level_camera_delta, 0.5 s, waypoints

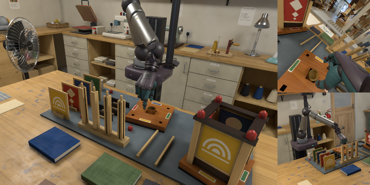R 61 399 726, 2 100 -1, -40 0 -92, 44, tips 15 6 124, 15 88 126, 6 43 74, -10 40 66, -22 39 59. Base. Camera 493, 2 44 90, 100 -5 0

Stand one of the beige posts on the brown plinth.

R402406446501507502476t501519499i501482499m500500498r500500498l501500499 B500500500
